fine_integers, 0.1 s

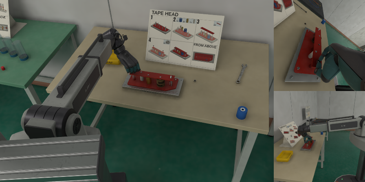R 600 -238 83, 0 1 -100, -65 -76 -1, 0, tips 17 36 104, 19 58 103, 7 34 79, -8 29 71, -17 31 64. Base. Camera -508 -346 1058, 70 6 -71, -1 -100 -10
60032,-23829,8336,-29343,10939,-3,0,1748,3635,10400,1944,5756,10338,683,3374,7861,-817,2944,7144,-1746,3101,6370,0,0,0

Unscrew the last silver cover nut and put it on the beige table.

59849,-23960,8191,-31135,3106,143,0,1852,4231,10000,2044,5056,9938,683,3274,7561,-817,2944,6744,-1646,3101,6170,1,-3,-1
